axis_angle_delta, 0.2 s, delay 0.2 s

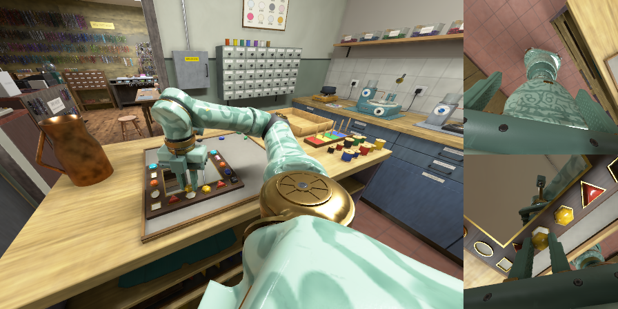R 326 -339 1125, 0 0 -100, -95 -30 0, 22. L 337 90 1392, 0 0 -100, 0 -100 0, 110. Base. Head -68 32. Camera 90 -83 1427, 33 -79 -52, -92 -38 0

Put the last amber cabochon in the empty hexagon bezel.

right position: 0.0 0.2 -0.6; rotation: 0.82 0.53 0.23 0.2; gripper: 0.0
left position: 0.0 0.0 0.0
base: 0.0 0.0 0.0
head: 0.1 0.0
